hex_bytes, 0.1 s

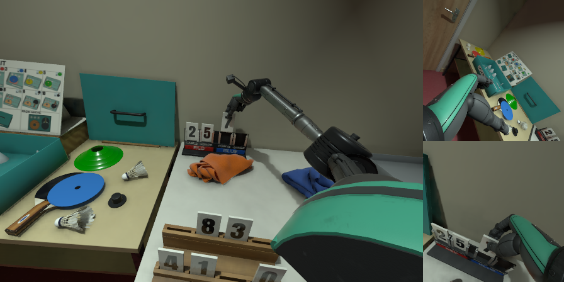R 105 297 739, -33 94 11, 4 -10 99, 1, tips 15 38 125, 24 55 126, 7 54 126, -10 42 59, -21 40 54. L -531 199 -37, 37 22 90, 93 -10 -36, 96, tips 15 12 123, 21 -106 124, 4 -106 125, -13 -107 122, -28 -104 102. Base. Head -42 26. Camera 518, 4 51 86, 100 -9 0

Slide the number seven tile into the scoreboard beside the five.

7F7811816800800800FFF800800800800800800800800800800800800800800800800800800800800800000800800800800800800800800800800800800800800800800800800800800
